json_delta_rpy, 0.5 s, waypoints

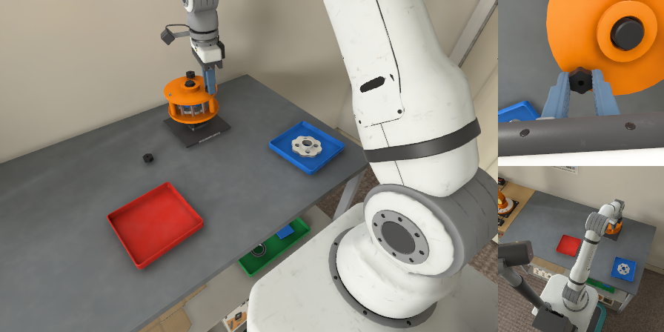R 649 -46 154, 0 0 -100, 97 -23 0, 23. Base. Camera 44 282 541, 55 -43 -72, -61 -80 0

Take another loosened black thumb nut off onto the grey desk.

{"arm": {"position": {"x": 0.6, "y": 0.4, "z": 2.9}, "rotation": {"roll": 0.0, "pitch": 0.1, "yaw": 51.1}, "grip": 0.00}, "base": {"forward": 1.0, "left": 0.0, "turn_left": 0.0}}
